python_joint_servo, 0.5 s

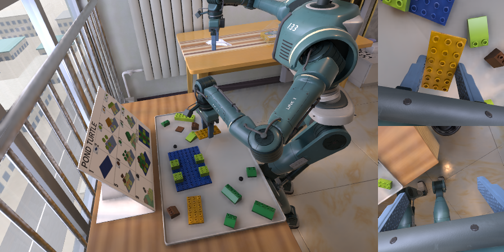R joints 96 52 -79 110 -81 103 -120, 420 -220 255, 0 0 -100, 0 -100 0, 110. L joints 48 52 -56 115 68 -98 86, 402 236 71, 0 -1 -100, 54 -84 1, 47. Torso joints 342. Base. Camera 286 943 700, 20 -74 -64, -98 -19 -8
right.servo_j([1.674, 0.907, -1.385, 1.923, -1.415, 1.798, -2.102])
right.gripper.move(0.110)
left.servo_j([0.837, 0.914, -0.971, 1.999, 1.186, -1.717, 1.493])
left.gripper.move(0.047)
torso.move(0.342)
base.move(0.000, 0.000, 0.000)

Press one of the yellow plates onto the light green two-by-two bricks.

left.servo_j([0.836, 1.125, -0.926, 1.801, 1.282, -1.607, 1.068])
left.gripper.move(0.037)
